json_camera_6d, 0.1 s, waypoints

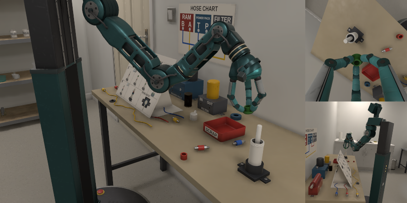R 299 13 837, 19 94 30, -59 -13 80, 22, tips 0 -16 153, 19 11 153, -18 10 153. Base. Camera 527, -2 -93 -36
{"arm": {"position": [0.299, 0.013, 0.837], "rotation": [-0.786, 0.326, -0.526, -0.589, -0.133, 0.797], "gripper": 0.022, "thumb": [0.000, -0.016, 0.153], "index": [0.019, 0.011, 0.153], "middle": [-0.018, 0.010, 0.153]}, "base": [0.000, 0.000, 0.000]}

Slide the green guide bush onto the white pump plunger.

{"arm": {"position": [0.318, 0.030, 0.786], "rotation": [-0.805, 0.253, -0.536, -0.589, -0.232, 0.774], "gripper": 0.007, "thumb": [0.000, -0.006, 0.148], "index": [0.007, 0.004, 0.147], "middle": [-0.006, 0.003, 0.146]}, "base": [0.000, 0.000, 0.000]}
